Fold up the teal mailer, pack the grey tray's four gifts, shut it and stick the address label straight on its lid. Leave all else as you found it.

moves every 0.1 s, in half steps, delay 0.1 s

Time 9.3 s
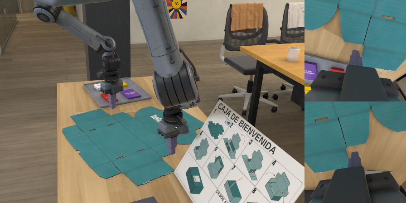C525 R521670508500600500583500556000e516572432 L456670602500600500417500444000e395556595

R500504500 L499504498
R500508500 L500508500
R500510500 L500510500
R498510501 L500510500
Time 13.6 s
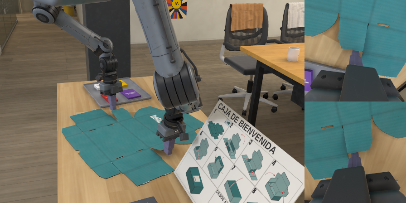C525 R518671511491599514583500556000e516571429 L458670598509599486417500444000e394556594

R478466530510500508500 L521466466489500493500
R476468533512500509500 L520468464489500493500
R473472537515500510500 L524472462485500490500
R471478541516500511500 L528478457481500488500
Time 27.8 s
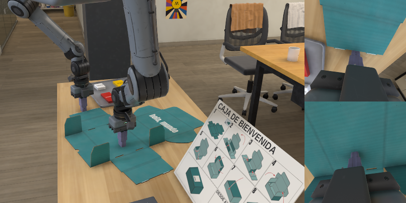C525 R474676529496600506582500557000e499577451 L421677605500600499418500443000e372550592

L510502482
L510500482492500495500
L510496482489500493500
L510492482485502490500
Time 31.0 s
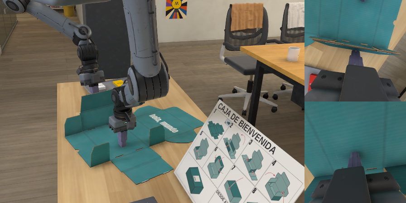C525 R474676529496600506582500557000e499577450 L442650575518595475418500443000e366544594

R504468495 L452464571513500511500
R519478470500500500500 L466438551511500507500
R535490446497500499500 L486422523508500505500
R545496435 L514442477505500504500
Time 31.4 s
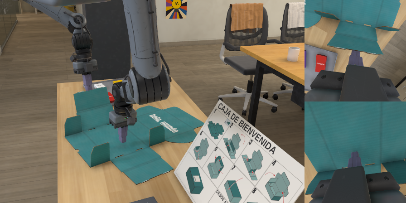C525 R475670527496600507582500557000e501577445 L432640589512598484418500443000e361532599

R547498434498500497500 L538474444505500504500
R547498431 L552498424503500505500
R545498435497500499500 L554510420502500503500
R545496435497500499500 L555522422504500502500
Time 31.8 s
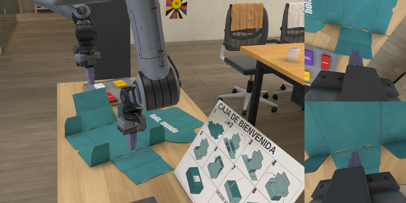C525 R485669512497600505582499557000e506574431 L438633580508599487418500443000e365536599

R543496436496500498500 L551534422505500504500
R544498434 L550542425505502504500
R545498435497500499500 L546550432504502502500
R545496435497500499500 L537564445504500502500
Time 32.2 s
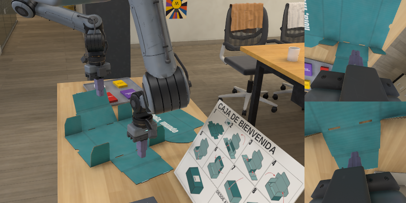C525 R495668498498600503582500557000e510570420 L450639563506599490418499443000e377552592

R541496437498500497500 L524578459
R543498436498500497500 L513590478
R541502440497500499500 L504596495502500499500
R531522455 L499598503
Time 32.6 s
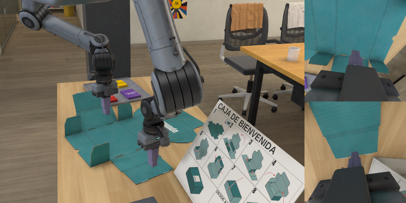C525 R505667483500600501582499557000e515564409 L456656553504600492417499444000e385561584

R518542472 L499590503e527516486
R507532489499500498500 L498554504
L499516503
hold
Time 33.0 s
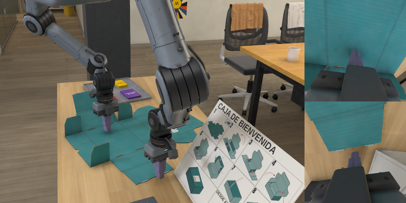C525 R510673476500600500582500557000e517562407 L457674553505600493417500444000e390565581

R500500500 L500500500
R500502500
R500508500 L500506500
R498514501 L500512500
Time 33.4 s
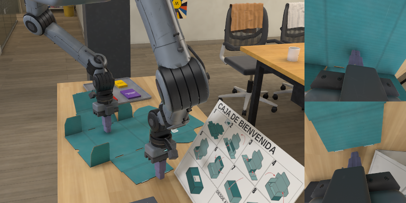C525 R510673476501600500582499557000e517562407 L456674554505600493417500443000e390565581

R498516501 L502514499
R498516504 L503514501
R493510511496500498500 L503516501
R488504519493500497500 L503518501
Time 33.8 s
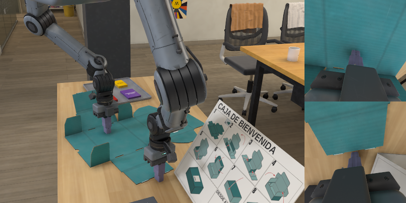C525 R509677477501600499582500557000e517563409 L456676553504600493417500444000e390565580

R486504523
R501500502500500500500 L501500502500500500500
R502500499
hold
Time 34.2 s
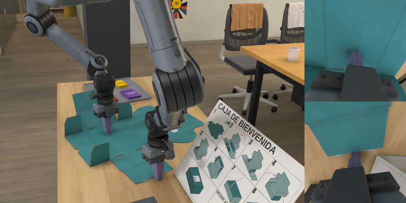C525 R509676478502600496582500557000e516565412 L457675554504600494418499443000e391565580

hold
hold
hold
R502500499504500502500 L498504501499500498500
R501502497507500503500 L499506503
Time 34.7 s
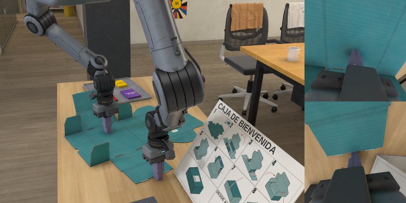C525 R509676478502600497582500557000e516565411 L457676554504600493417500444000e391565580

L499510503499500498500
R500502500501500502500 L499514503
R498504504500500500500
R494504509497500499500 L499516503
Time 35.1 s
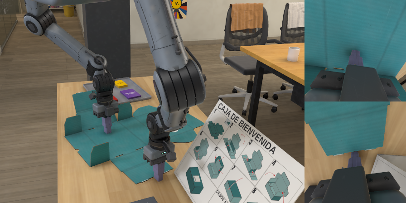C525 R509677478500600500582500557000e516564410 L457676554505600493417500444000e390565581

R491504512496500498500
R489504516
R489504516500500500500
hold
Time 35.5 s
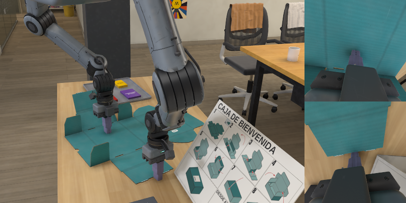C525 R509676478502600497582500557000e515565412 L457676554505600493417500444000e390565581

R489498513
R491494512
R498494501507500503500
R505496492510500505500
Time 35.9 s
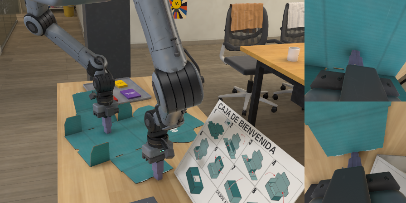C525 R508676478503600496582500557000e515565412 L457676554505600493417500444000e390565581

R506504491 L498516501
R502510496
R492508510504500502500
R487504517506500506500
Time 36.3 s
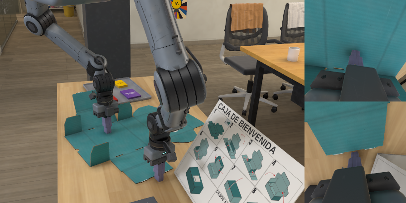C525 R509677477501600500582499557000e516564410 L457676554505600493417500444000e390565581

R485504518
R489504516
R493500511508500505500
R493496511511500507500
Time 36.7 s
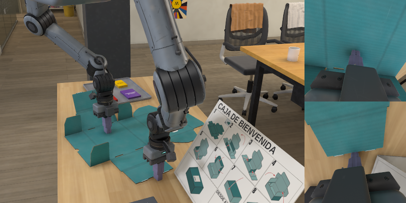C525 R508677478499600501582500557000e516564410 L457676554505600493417500444000e390565581

R493492511515500510500
R491486512518500510500
R491478512515500510500
R489472513512500509500
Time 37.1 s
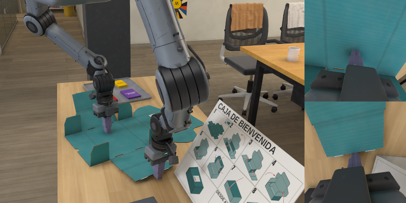C525 R508675479493599511583500557000e517562407 L457676554505600493417500444000e390565581

R486468520512500509500
R481466526516500511500
R475464536520500514500
R470464544524500516500
